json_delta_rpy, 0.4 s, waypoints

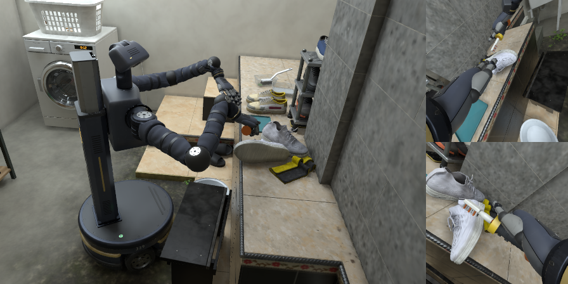R 516 -380 834, 17 -11 -98, 89 -41 20, 0, tips 65 96 78, 21 44 89, 5 39 83, -11 37 78, -29 43 69. L 541 -56 856, -10 -17 -98, -26 96 -14, 30, tips 55 -104 75, 27 -143 97, 4 -153 102, -18 -145 98, -40 -123 85. Base. Camera -234 -1386 1564, 41 74 -53, 89 -45 6

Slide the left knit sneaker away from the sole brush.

{"right": {"position": {"x": 0.0, "y": 0.0, "z": 0.2}, "thumb": {"thumb_x": -0.8, "thumb_y": -1.1, "thumb_z": 2.3}, "index": {"index_x": 0.0, "index_y": -1.6, "index_z": -5.6}, "middle": {"middle_x": 0.0, "middle_y": 0.0, "middle_z": -6.1}, "ring": {"ring_x": 0.0, "ring_y": 0.0, "ring_z": -5.1}, "little": {"little_x": 0.0, "little_y": 0.3, "little_z": -1.5}}, "left": {"position": {"x": -0.1, "y": 0.1, "z": 0.0}, "thumb": {"thumb_x": 0.7, "thumb_y": -0.1, "thumb_z": 0.1}, "index": {"index_x": 0.1, "index_y": 0.3, "index_z": 0.3}, "middle": {"middle_x": -0.4, "middle_y": 0.9, "middle_z": 0.6}, "ring": {"ring_x": 0.0, "ring_y": -0.1, "ring_z": 0.0}, "little": {"little_x": 0.0, "little_y": -0.1, "little_z": -0.1}}, "base": {"forward": -8.5, "left": -0.2, "turn_left": 2.8}}
